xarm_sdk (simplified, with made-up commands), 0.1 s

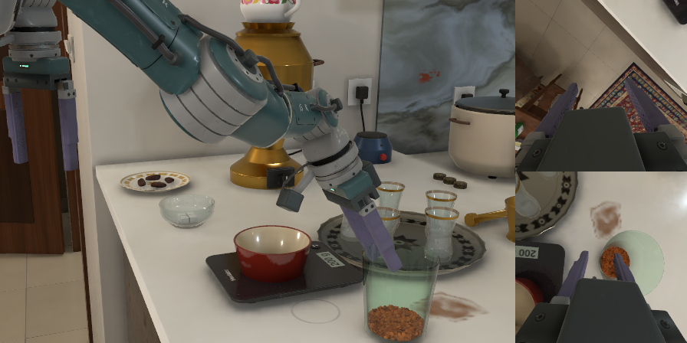R 402 -443 90, 27 -39 -88, -70 -70 10, 42. L 242 -1 219, 0 0 -100, 0 -100 0, 80. Camera -350 -593 419, 88 40 -27, 41 -91 1
right.set_servo_cartesian([402.3, -442.5, 89.8, 173.7, -27.8, -42.0])
right.set_gripper_position(446)
left.set_servo_cartesian([241.7, -0.8, 219.1, -180.0, 0.0, 0.0])
left.set_gripper_position(850)

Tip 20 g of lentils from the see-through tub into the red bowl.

right.set_servo_cartesian([402.9, -443.3, 89.7, 173.7, -27.8, -42.1])
right.set_gripper_position(21)
left.set_servo_cartesian([241.8, -0.8, 219.0, -180.0, 0.0, 0.0])
